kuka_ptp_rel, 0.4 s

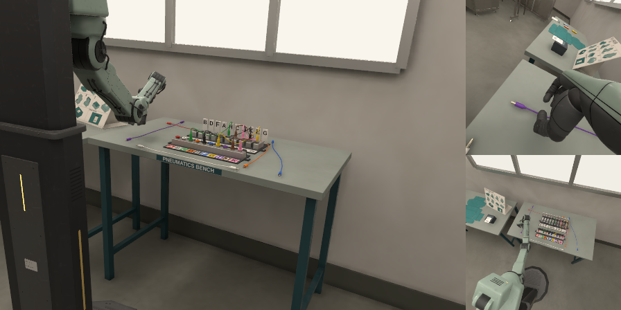R joints -11 48 63 31 -102 -55, 699 232 927, -14 -8 -99, 21 97 -11, 11, tips 22 35 128, 23 78 131, 8 52 90, -13 49 79. Torso joints 608. Base. Camera -872 -837 1400, 90 31 -31, 34 -94 7

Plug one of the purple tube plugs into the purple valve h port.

PTP_REL {A1 1.31, A2 3.85, A3 -15.41, A4 6.61, A5 3.14, A6 -9.30}
GRIP(11.1)
